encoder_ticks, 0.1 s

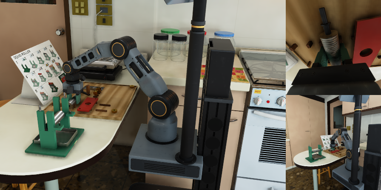R joints 17 36 85 0 60 -108, 557 -153 790, 0 0 -100, -100 -2 0, 36. Torso joints 320. Base. Camera -53 1248 1436, 15 -91 -38, -98 -18 2
2243,2455,3012,2048,2728,818,36,320,0,0,2048

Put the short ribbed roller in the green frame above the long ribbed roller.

2243,2443,3007,2048,2743,818,0,320,0,0,2048
